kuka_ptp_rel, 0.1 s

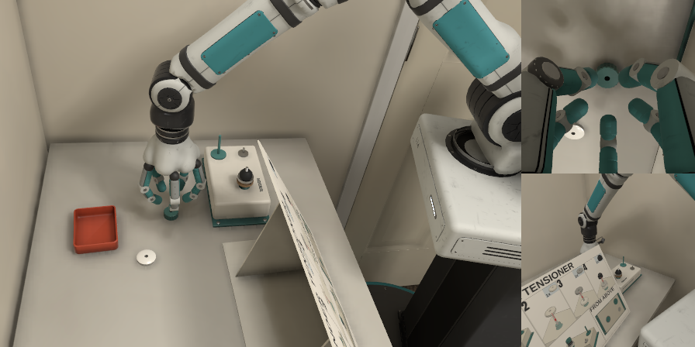R joints -6 43 92 1 45 -139, 642 63 843, 0 1 -100, -81 59 0, 42, tips 0 -29 146, 28 -9 146, 17 23 147, -17 24 147, -27 -9 146. Torso joints 660. Base. Camera 485 765 1550, -1 -75 -66, -99 -9 12

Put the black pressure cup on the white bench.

PTP_REL {A1 0.04, A2 -0.30, A3 -0.15, A4 0.00, A5 0.47, A6 -0.03}
GRIP(41.9)
